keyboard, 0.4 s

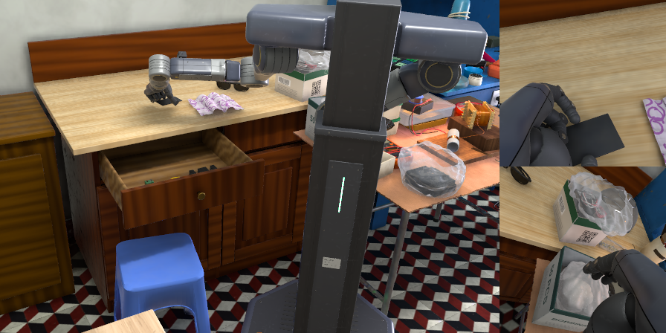R 320 601 1711, -6 100 3, -14 -4 99, 96, tips 15 -12 123, 21 106 124, 4 106 125, -13 107 122, -28 104 102. L -249 726 1773, 35 88 32, 67 0 -74, 26, tips 17 -19 107, 17 -74 108, 6 -45 63, -10 -43 56, -22 -42 51. Camera 938, 2 48 88, 100 -5 0

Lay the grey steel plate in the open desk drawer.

L> d28 r11 s89 q4 x15
